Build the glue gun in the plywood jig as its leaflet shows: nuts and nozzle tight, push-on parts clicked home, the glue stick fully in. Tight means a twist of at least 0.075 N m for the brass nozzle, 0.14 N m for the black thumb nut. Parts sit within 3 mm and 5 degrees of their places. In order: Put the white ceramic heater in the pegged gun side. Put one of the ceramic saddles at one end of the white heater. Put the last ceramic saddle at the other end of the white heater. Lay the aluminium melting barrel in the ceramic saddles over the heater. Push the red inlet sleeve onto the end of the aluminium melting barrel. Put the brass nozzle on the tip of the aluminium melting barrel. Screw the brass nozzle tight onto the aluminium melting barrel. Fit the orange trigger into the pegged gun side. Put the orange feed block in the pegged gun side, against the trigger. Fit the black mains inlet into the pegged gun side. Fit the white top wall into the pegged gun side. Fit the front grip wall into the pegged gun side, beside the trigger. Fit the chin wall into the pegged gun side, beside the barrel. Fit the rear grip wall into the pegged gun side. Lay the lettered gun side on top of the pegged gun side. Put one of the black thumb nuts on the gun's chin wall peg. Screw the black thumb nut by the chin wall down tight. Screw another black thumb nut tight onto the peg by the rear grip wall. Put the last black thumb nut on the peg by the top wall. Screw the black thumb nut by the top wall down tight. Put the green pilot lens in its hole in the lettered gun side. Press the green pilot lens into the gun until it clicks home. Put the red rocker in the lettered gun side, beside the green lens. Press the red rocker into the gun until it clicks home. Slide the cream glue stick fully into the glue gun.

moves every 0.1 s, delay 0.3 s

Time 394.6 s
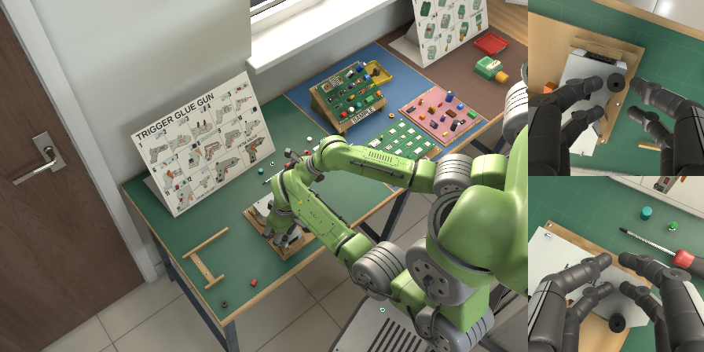C555 R513795453451584521538500593006t518489647i518510646m482511647r482489647e616734413 L508796408493600503459500409027t518521646i518478646m482479646r482522646e559722347

L504500492500439500500
Rr500493502 L505500493500439500500
L506500494500439500500
L508499496500439500500
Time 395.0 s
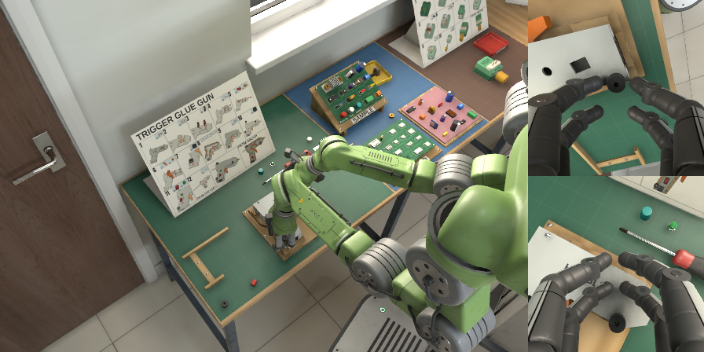C555 R513795453451584521538500593006t518489647i518510646m482511647r482489647e616734413 L508796404494600497545500411027t518521646i518478646m482478646r482522646e559719347

L509500497500439500500
L509500499500439500500
L509499501500439500500
Rm500501501r500494503 L508499503500439500500
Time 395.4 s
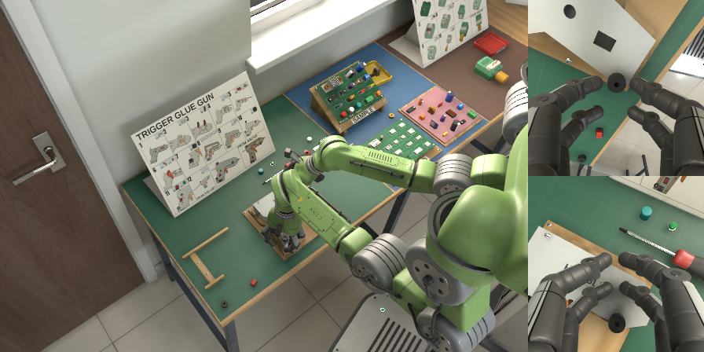C555 R513795453451584521538499593006t518489647i518510646m482511646r482489646e616734413 L511796402498600493598500478027t518521646i518478646m482478646r482522646e558715348

L507500505500440500500t500498500i500502500m500502500r500498500
L506500506500439500500t500495500i500508500m500507500r500492500
L505500506500443500500i500509500m500509500r500495500
L503499504500464500500t500495500i500505500m500504500r500495500
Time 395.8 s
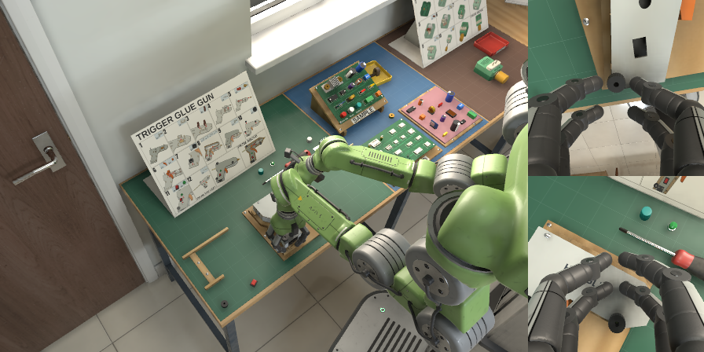C555 R513795453451584521538499593006t518489647i518510646m482511647r482489646e616734413 L514796403504600494579500561027t518521646i518478646m482478646r482522646e557712349

L501500501500490500500t500495500i500499500m500504500r500495500
L499500497500522500500t500499500i500503499m500501500r500498500
L497500494500547500500t500496498i500510497m500506498r500494498
L495500493500559500500t500493497i500515495m500510496r500490496
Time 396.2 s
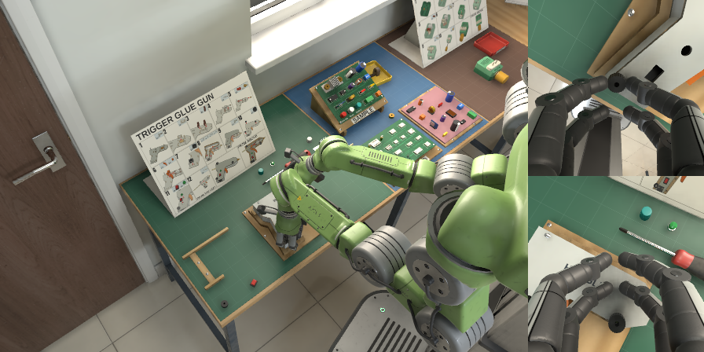C555 R514795453451584521538499593006t518489647i518510646m482511647r482489647e616734413 L516796405507600498526500596016t518516647i518484647m482486646r482515647e557711349

Rm500502500 L494500494500561500500t500492496i500515494m500511495r500490495
L493500496500561500500t500491496i500516494m500508496r500492496
L492500498500561500500m500506498r500495498
Rm500501501r500494503 L492499500500561500500t500491497
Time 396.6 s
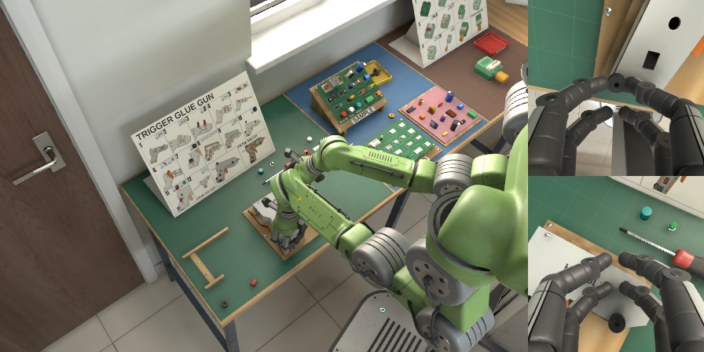C555 R514795453451584521538499593006t518489647i518510646m482511647r482489647e616734413 L515797403505600495573500569014t519515646i518485647m482491644r482509645e558713349

L492499501500561500500i500514495
L493500503500561500500
L494500505500561500500
Rr500494502 L495500506500561500500
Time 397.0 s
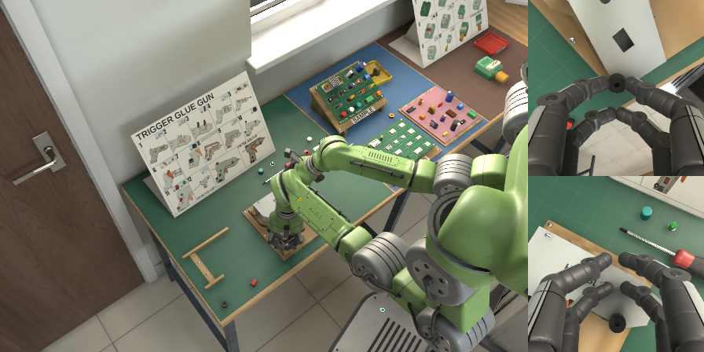C555 R513795453451584521538499593006t518489647i518510646m482512647r482489647e616734413 L510797402498600493597500477014t519515646i518486646m482494643r482507644e558717348

L496499507500561500500
L498499508500561500500
L500500508500561500500
Rm500501500 L502500508500561500500
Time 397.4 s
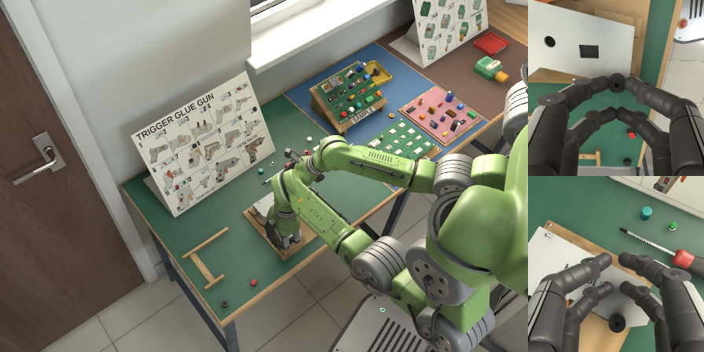C555 R514795453451584521538499593006t518489647i518510646m482511647r482489647e616734413 L508797405494600497544500410014t519515646i518486647m482494643r482507644e559720347

L503499508500561500500
L505499507500561500500
L507499506500561500500
L508500504500561500500
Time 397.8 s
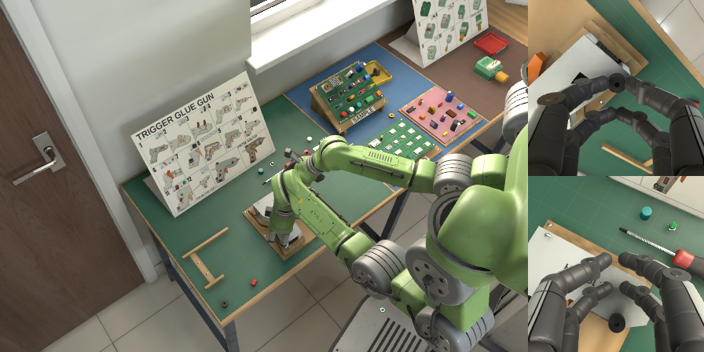C555 R514795453451584521538499593006t518489647i518510646m482511647r482489647e616734413 L508797408494600503459500409014t519515646i518486647m482494643r482507644e559723347

L508500502500561500500
L508499500500561500500
L509499499500561500500
L508500497500561500500
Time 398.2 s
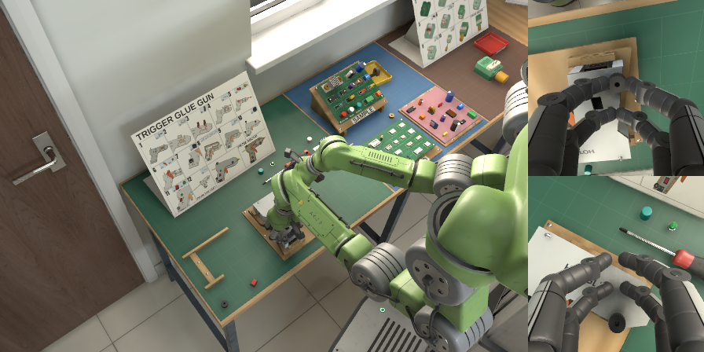C555 R513795453451584521538499593006t518489647i518510646m482511647r482489647e616734413 L511797411498600506404500473014t519515646i518486647m482494643r482507644e559726347

Rm500500501 L507500495500561500500
L506499494500561500500
L505499494500557500500
L503500496500536500500
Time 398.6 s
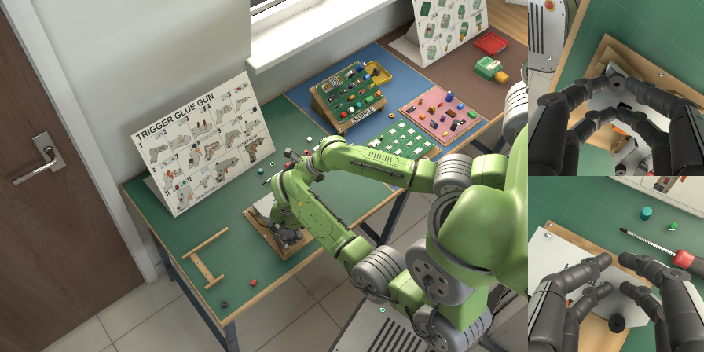C555 R513795453451584521538500593006t518489647i518510646m482511647r482489647e616734413 L514797410503600506412500548014t519515646i518486647m482494643r482507644e560728346

L501499498500514500500
hold
L501500500500500500500
Lt500493497i501511495m500504498r500496498
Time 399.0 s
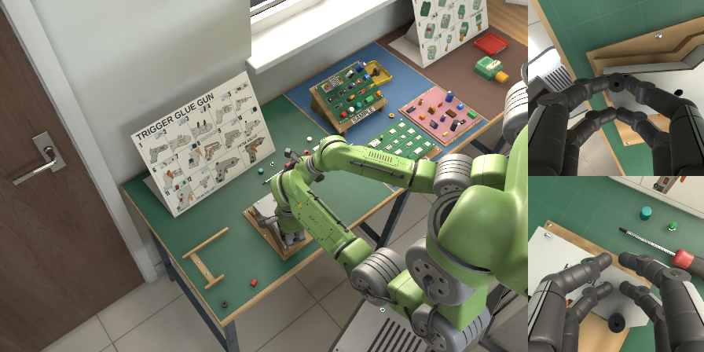C555 R514795453451584521538499593006t518489647i518510646m482511647r482489647e616734413 L516797408506600502470500595014t519515646i518485647m482494643r482507644e560730346

Rm500501500r500495502 L500499500t500498499i500504498m500501499r500499499
L500498501500496500500t500501500i500499500m500499500r500501500
L499499503500477500500t500501500i500499500m500499500r500501500
L497499506500456500500t500502500i500499500m500498500r500502500
L495500506500444500500t500503500i500498500m500497500r500503500
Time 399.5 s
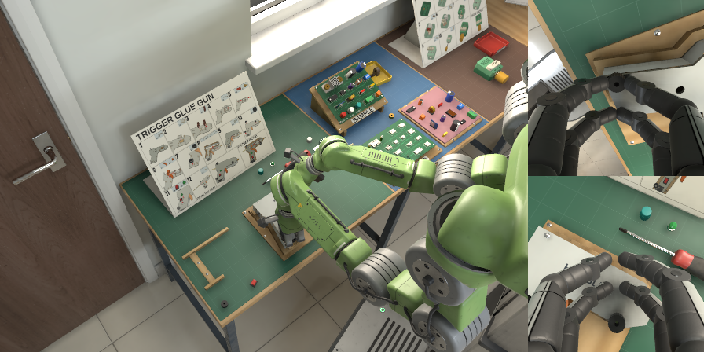C555 R513795453451584521538499593006t518489647i518510646m482511647r482489647e616734413 L516797408506600502470500595015t519516646i518485647m482494643r482507644e560730346

L494500505500442500500t500506500i500495500m500492501r500508501
L493500503500442500500t500504500i500494499m500489502r500510502
L493500502500442500500t500496500i500505500m500498503r500502503
L492500500500441500500t500495500i500506500m500501502r500499502
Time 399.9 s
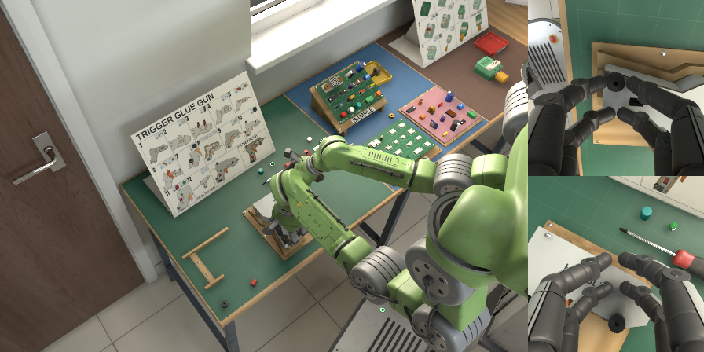C555 R513795453451584521538499593006t518489647i518510646m482511647r482489647e616734413 L514797410505600505426500567020t519518647i518482647m482492644r482509644e559728347

L493500499500445500500t500495500r500497501
L496500499500465500500t500495500i500505499m500502500r500497500
L499500499500490500500t500498499m500502499r500497499
Rm500500501 L503500500500520500500t500495498i500508497m500507497r500493497
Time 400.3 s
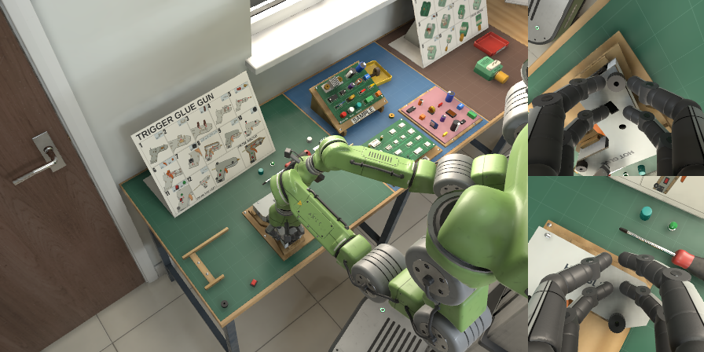C555 R513795453451584521538499593006t518489647i518510646m482511647r482489647e616734413 L511797411500600507401500489019t519518647i518483647m482486647r482515647e559726347

L507500501500541500500t500492496i500513495m500511495r500489495
L508500500500552500500i500514494m500511495r500489495
Rr500496502 L508499499501554500500t500491496i500514494m500508497
Rm500501500 L507499497501554500500i500514495
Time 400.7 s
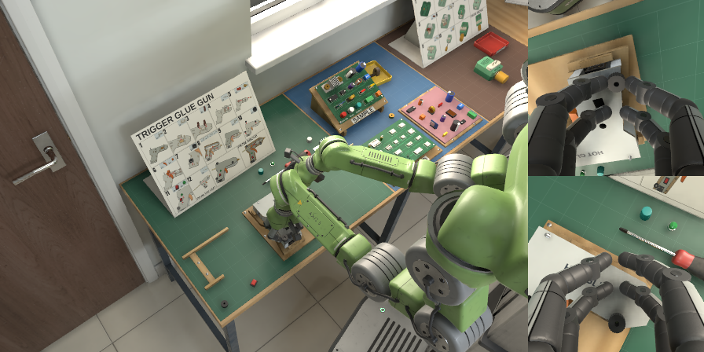C555 R513795453451584521538499593006t518489647i518510646m482511647r482489647e616734413 L511797411499600507402500479015t519516646i518485647m482491645r482509645e559726347

L507499497500550500500m500506498
L504499498500532500500t499491497
L502499499500512500500
hold
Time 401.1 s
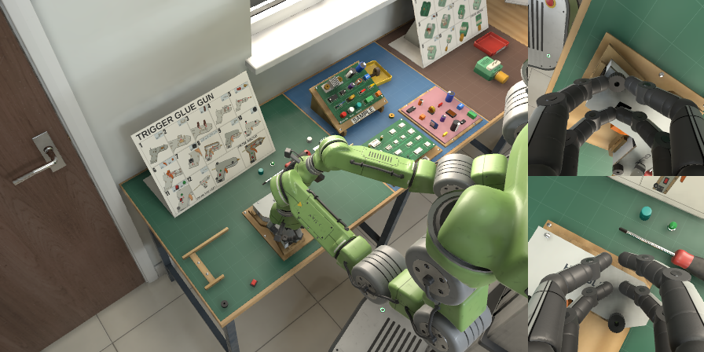C555 R514795453451584521538499593006t518489647i518510646m482511647r482489647e616734413 L514797410504600506415500553014t519515646i518486646m482494644r482507644e559728346

hold
Lt500493497i500510496m500505498r500495498
L500499500t500498499i500504499m500502499r500498499
Lt500501500i500499500m500499500r500501500
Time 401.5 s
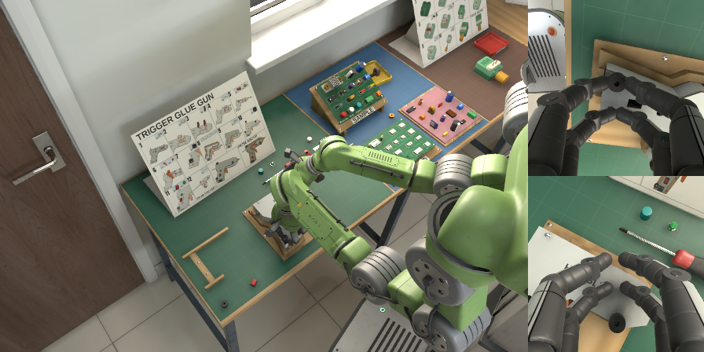C555 R513795453451584521538499593006t518489647i518510646m482511647r482489647e616734413 L515797410505600505426500568014t518515646i518486647m482494644r482506644e559728346

Rm500499500 Lt500501500i500499500r500501500
L500499500t500502500i500498500m500498500r500502500
Lt500502500i500498500m500497500r500502500
L500500500500499500500t500505500i500495500m500492501r500508501
Lt500503500m500489502r500510502
Li500497499m500490502r500509502
Lr500506501
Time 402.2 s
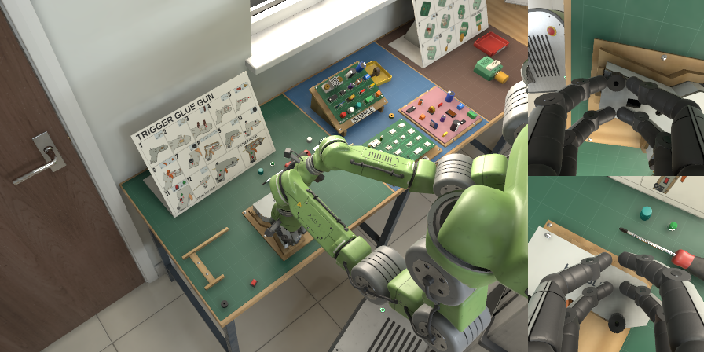C555 R513795453451584521538499593006t518489647i518510646m482511647r482489647e616734413 L514796410505600505426500568020t519518646i518483647m482492644r482509644e559728347

Lm500496501
L501500499r500502501
hold
hold
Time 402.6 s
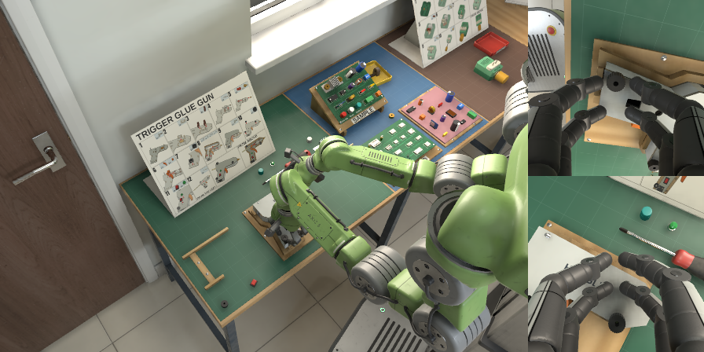C555 R513795453451584521538499593006t518489647i518510646m482511647r482489647e616734413 L514797410505600505426500567026t519521646i518479646m482481646r482520646e559728347

hold
L500500500t500495500i500505500m500505500r500494500
L500501500500500501500i500509500
Lt500495500i500504500m500505500r500494499
Lt500495500i500505500m500505500r500495500
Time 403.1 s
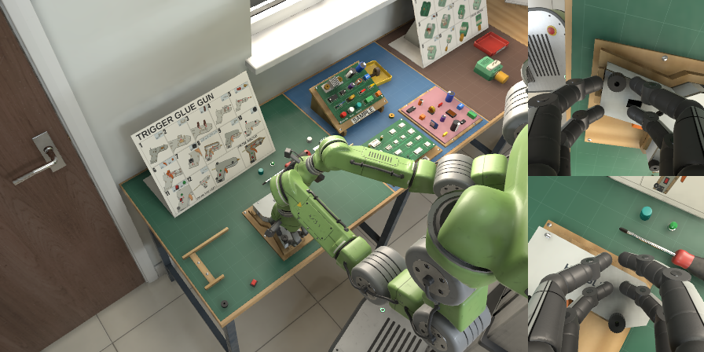C555 R513795453451584521538499593006t518489647i518510646m482511647r482489647e616734413 L515797410505600505426500567024t519520646i518479646m482480646r482520647e559728346

Lt500499500i500502500m500501500r500498500
L500500500500501500500t500491496i500516494m500513494r500486494
L501500500500503500500t500481491i500528486m500525487r500474486
L501499499500506500500t500475486i500536478m500531481r500469480
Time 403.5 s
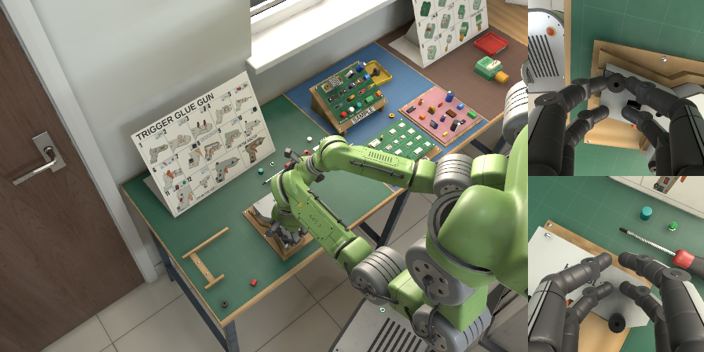C555 R513795453451584521538499593006t518489647i518510646m482511647r482489647e616734413 L514797410504600505426500567016t519516647i518484647m482486647r482514647e560728346

L501499499500513500500t500476487i500535479m500524485r500476485
Rr500496502 L502499498500519500500t500475487i500536479m500525485r500475485
L502499497500521500500
L502499497500520500500
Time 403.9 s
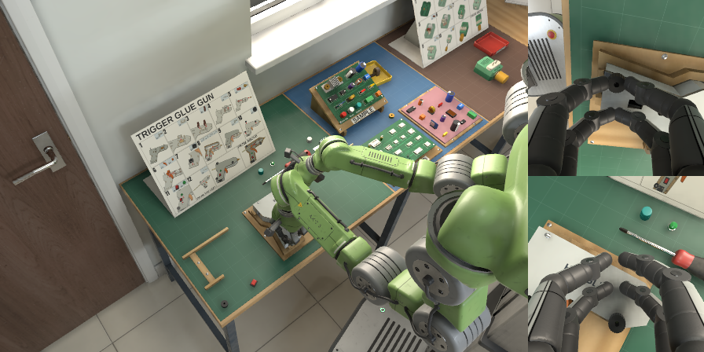C555 R513795453451584521538499593006t518489647i518510646m482511647r482489647e616734413 L515797409505600505430500572012t519514646i518486646m482494642r482504642e560728346

L501499498500513500500
hold
hold
hold
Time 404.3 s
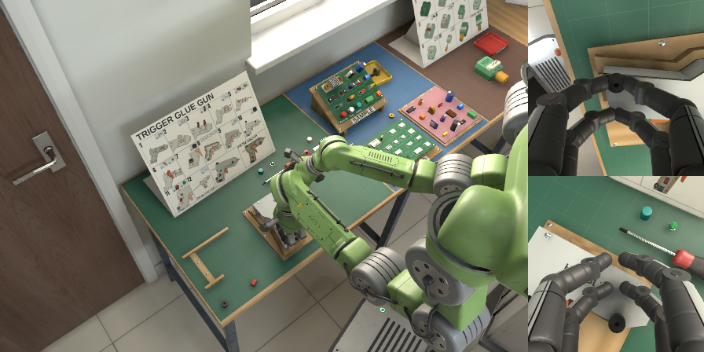C555 R513795453451584521538500593006t518489647i518510646m482511647r482489647e616734413 L515797409506600503453500588012t519514646i518486646m482494642r482504643e560729346

hold
hold
L500498500
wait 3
Rr500497502 L501499499500508500500
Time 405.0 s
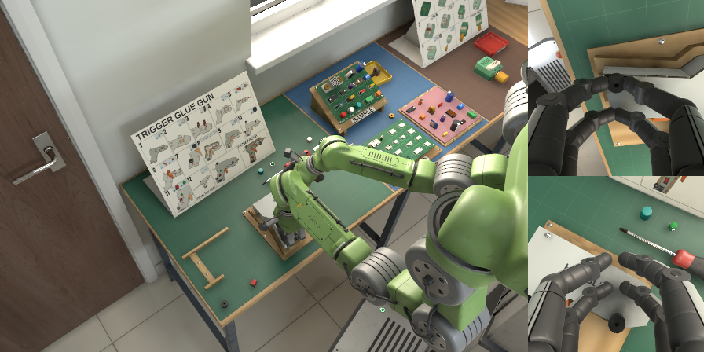C555 R513795453451584521538500593006t518489647i518510646m482511647r482489647e616734413 L515797408506600503455500589012t519514646i518486646m482494642r482504643e559729346

L501499498500514500500
L501499498500511500500
hold
hold
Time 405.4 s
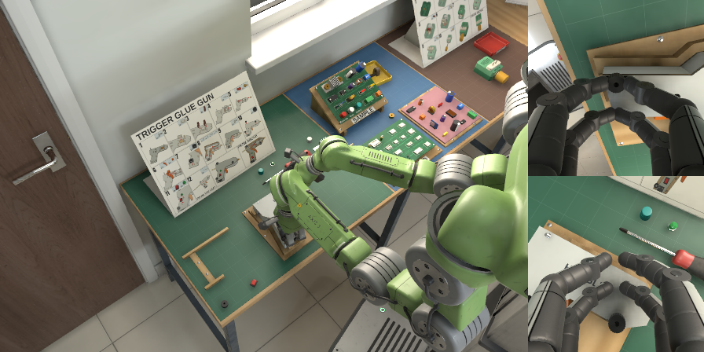C555 R513795453451584521538500593006t518489647i518510646m482511647r482489647e616734413 L516797408507600503464500593012t519514646i518486646m482494642r482504643e559729346

Rr500496502 Lt499481492i501528486m500519490r500481489
L500498500500498500500t500493498i500510497m500507497r500493497
L500498502500487501500t500501500i500499500m500499500r500501500
L500499503500476501500r500501500
L499499504500470500500t500501499i500499499m500499499r500501499
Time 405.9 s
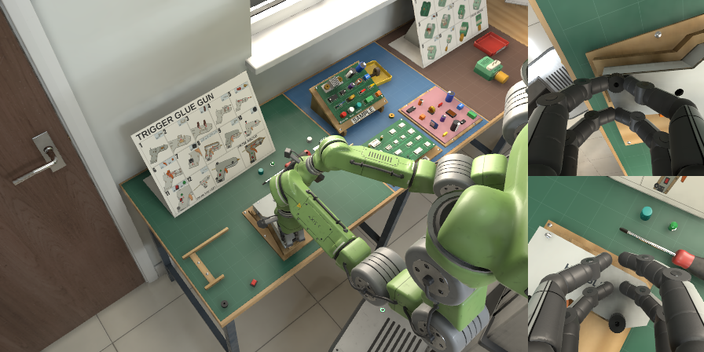C555 R513795453451584521538500593006t518489647i518510646m482511647r482489647e616734413 L516797408507600502467500594012t519514646i518486646m482494643r482504643e559729346

L498499504500470500500t500502499i500499499m500499499r500502499
L498499502500481500500t500505500i500496500m500494501r500507501
L500500500500493500500t500506500i500495500m500491502r500511502
Lt500503500i500496500m500490503r500511503
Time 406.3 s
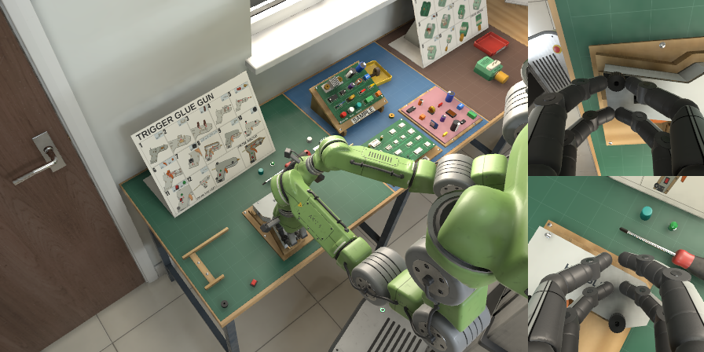C555 R513795453451584521538500593006t518489647i518510646m482511647r482489647e616734413 L515796409505600504441500581017t519517646i518483647m482492643r482506643e560729346

Li500498500m500492502r500508502
Lt500498500i500503500m500499502r500501502
L500500500t500493500i500509500m500502501r500498501
Lt500491501i500504500m500503501r500497501
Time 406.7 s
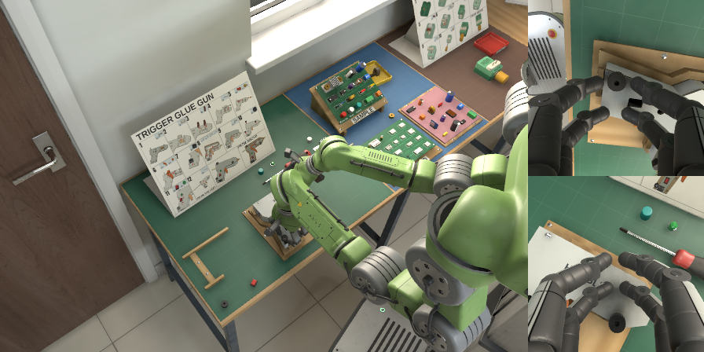C555 R513795453451584521538500593006t518489647i518510646m482511647r482489647e616734413 L515797410505600505428500570027t519522646i518479646m482484645r482516645e559728346

Lt500496500i500505500m500504500r500495500
L500500500t500502500i500500499m500505500r500495500
Lt500494498i500508498m500506498r500494498
Lt500484493i500521491m500519491r500482491
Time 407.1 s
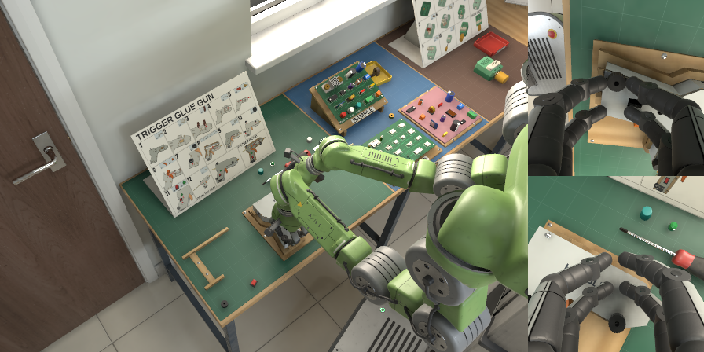C555 R513795453451584521538500593006t518489647i518510646m482511647r482489647e616734413 L515797410505600505428500570017t519516647i518483647m482483647r482517647e559728347

L501500499500503500500t500475488i500533482m500529483r500471483
L501500499500507500500t500474486i500536479m500526483r500474483
Rr500496502 L501500498500513500500t500474487m500524485r500476485
L502499497500518500500m500523486
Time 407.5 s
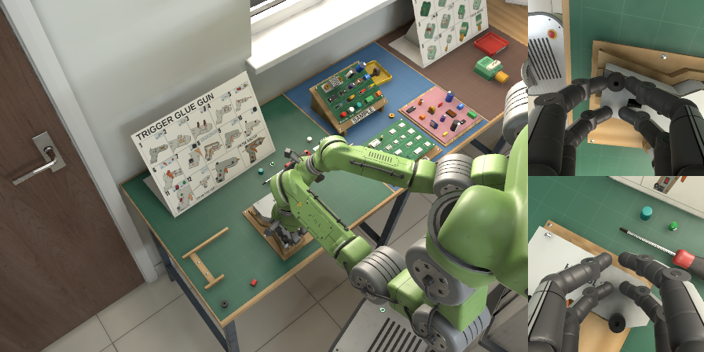C555 R513795453451584521538500593006t518489647i518510646m482511647r482489647e616734413 L515797410505600505429500570015t519515646i518484646m482492644r482507644e559728347

L502499497500521500500
L502500497500520500500
Rr500496502 L501500498500513500500
L501499499
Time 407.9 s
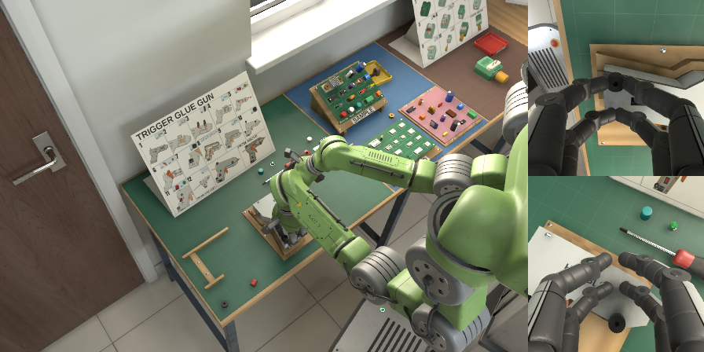C555 R513795453451584521538500593006t518489647i518510646m482511647r482489647e616734413 L515797409506600504442500581012t519513646i518485646m482495642r482505642e559729347

hold
hold
L501500498500507500500
L501500497500513500500
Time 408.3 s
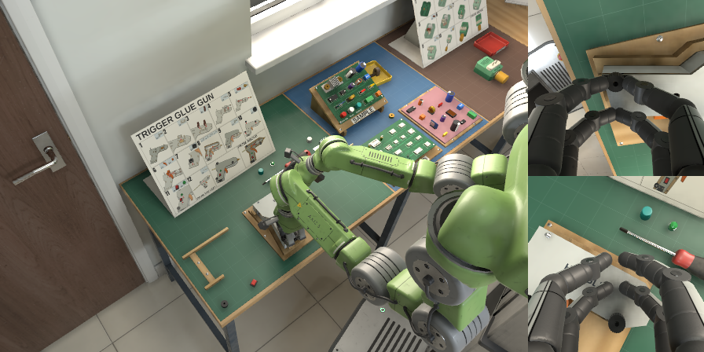C555 R513795453451584521538500593006t518489647i518510646m482511647r482489647e616734413 L516797408506600503458500591012t519513646i518485646m482495642r482505642e559729346

L501500498500510500500
hold
hold
hold
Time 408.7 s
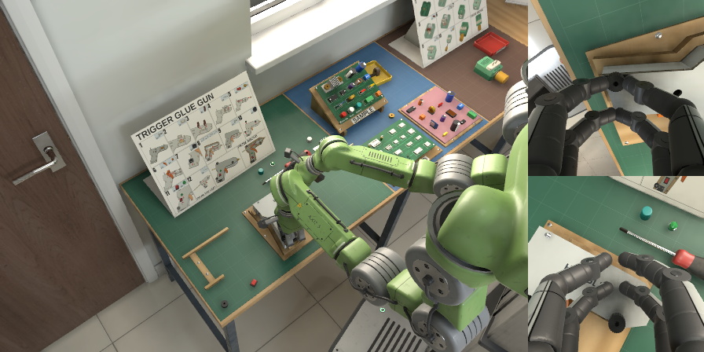C555 R513795453451584521538500593006t518489647i518510646m482511647r482489647e616734413 L516797408507600502469500595012t519513646i518485646m482495642r482505642e559730346

Rm500501500
L500500499
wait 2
Lt499481491i501528486m500518490r500482490
L500499499500498500500t500493497i500510496m500506497r500493497
L500499500500487500500t500501500i500499500m500499500r500501500
L499500502500474500500t500501500m500499500r500501500
L498500503500468500500t500501500i500498500m500499500r500501500
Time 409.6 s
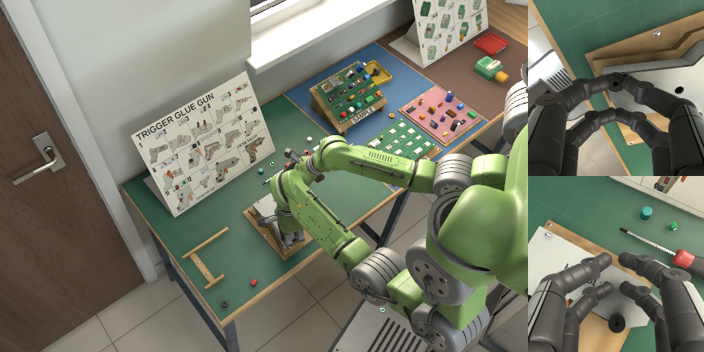C555 R513795453451584521538500593006t518489647i518510646m482511646r482489647e616734413 L516797408507600502470500595012t519513646i518485646m482495642r482505642e559730346

L498500503500469500500t500500499i500498500m500499500r500502500
L499500502500480500500t500503499i500495500m500494501r500507501
Rm500499500 L500499501500492500500t500504499i500496500m500491502r500510502
Lt499504500m500490502r500510502
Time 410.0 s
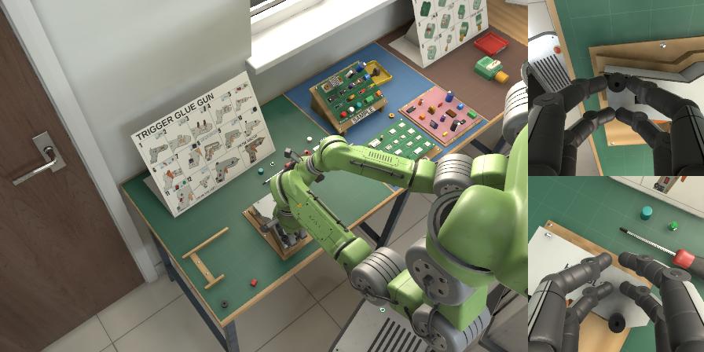C555 R513795453451584521538500593006t518489647i518510646m482511646r482489647e616734413 L515797409505600504438500579019t519517647i518483646m482492643r482507643e560729346

Lm500492502r500508502
Lt500500501m500495502r500505502
Lm500497502
Lm500498501
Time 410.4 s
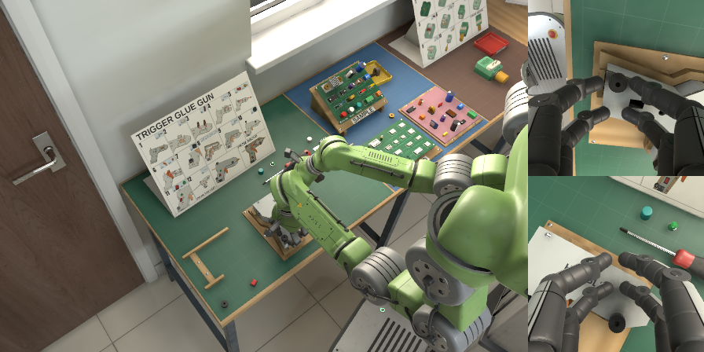C555 R513795453451584521538500593006t518489647i518510646m482511646r482489647e616734413 L515797409505600505429500570027t519522646i518479646m482483645r482517645e560728346

L500499501r500501500
Rm500501500
hold
hold
L500501499t500495500i500505500m500505500r500496500
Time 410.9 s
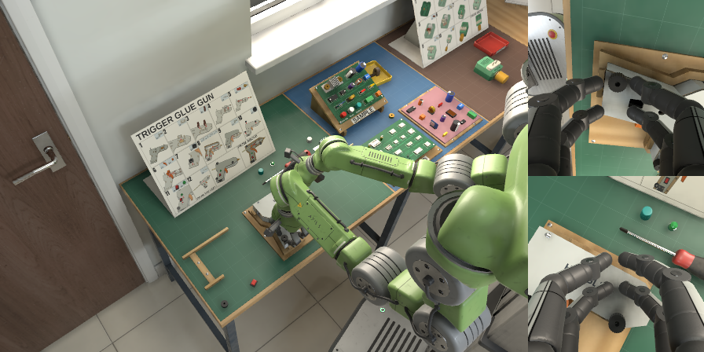C555 R513795453451584521538500593006t518489647i518510646m482511646r482489647e616734413 L515797409505600505429500570027t519521647i518479646m482479647r482521646e559728346

Li500509500
Lt500495500i500504500m500505500r500496500
L500500500t500495500i500504500m500505500r500496500
Lt499500500i500499500m500505500r500496500
Lm500505500r500496500
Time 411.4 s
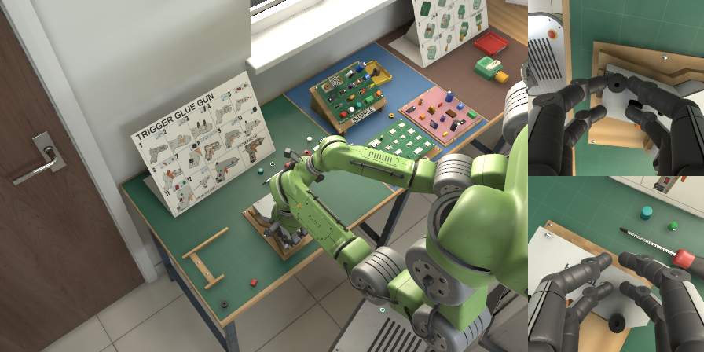C555 R513795453451584521538500593006t518489647i518510646m482511646r482489647e616734413 L515797409505600505429500570017t519517647i518484647m482483647r482518646e559728346

Rr500495501 L501500500500503501500m500504500r500495500
L501500499500507501500m500503500
L502499498500513500500t500494498i500508498m500507497r500494498
Rr500496502 L502499498500518500500t500484494i500522491m500520490r500482491
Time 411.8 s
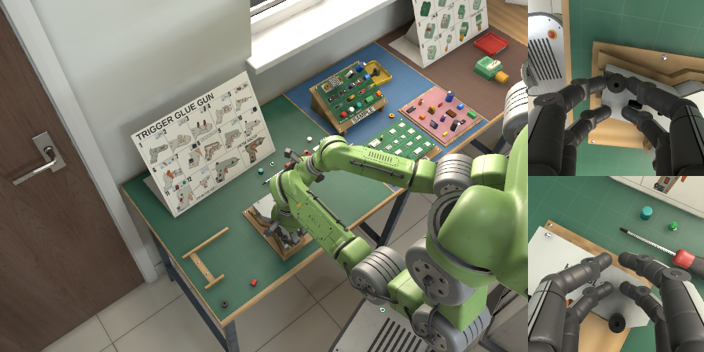C555 R513795453451584521538500593006t518489647i518510646m482511646r482489646e616734413 L514797409505600505430500571018t518517647i518483647m482489647r482513646e559729346

Rm500500501 L502500497500521500500t500476488i500533482m500530481r500472482
L502500497500520500500t500474486i500535480m500528481r500472482
L502499498500513500500t500474486i500535479m500528481r500472482
Rm500501501 L501499500t500477489i500532483m500525485r500475486
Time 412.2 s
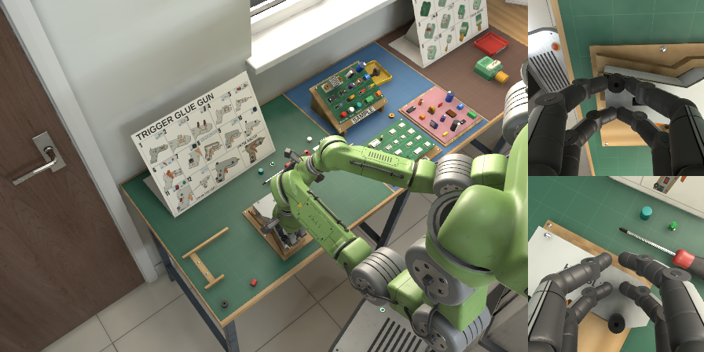C555 R513795453451584521538499593006t518489647i518510646m482511646r482488646e616734413 L515797409505600504449500586013t518514646i518485646m482496644r482507644e560729346

Lt500475487i500534480m500527482r500472483
Rr500497502 Li500535480
L502499500500501500500
L502499500500507500500
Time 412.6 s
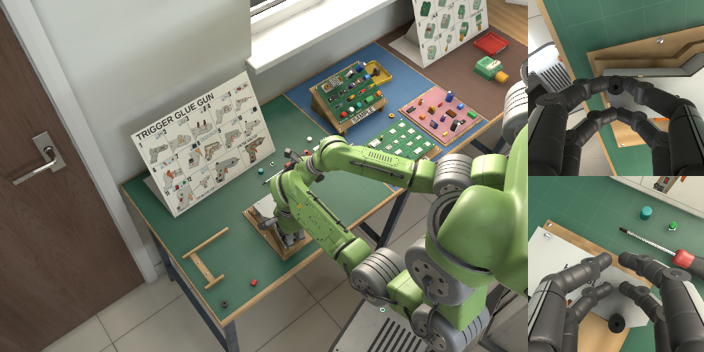C555 R514795453451585521538499593006t518489647i518510646m482510646r482488646e616734413 L515797408506600503459500591012t519513646i518485646m482497643r482506644e560730346

Rr500497502 L503498499500513499500
L503498499500510499500
hold
hold
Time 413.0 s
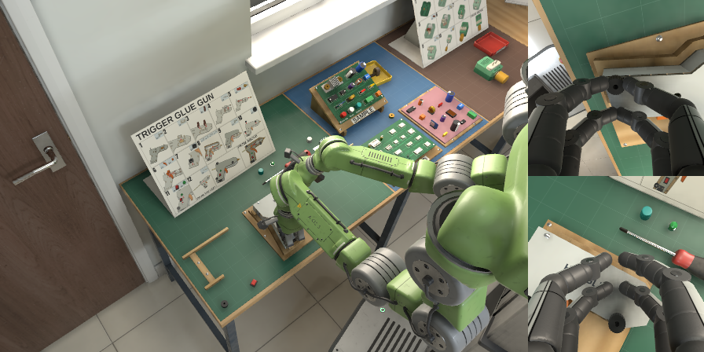C555 R513795453451585521538499593006t518489647i518510646m482511647r482489646e616734413 L515797408506600502465500594012t519513646i518485646m482497643r482506644e560730346

hold
Lt499481491i501527486m500522487r500478488
L502498501500498500500t500493498i500510497m500508497r500492497
L502498502500486500500t500501500i500499500m500499500r500501500
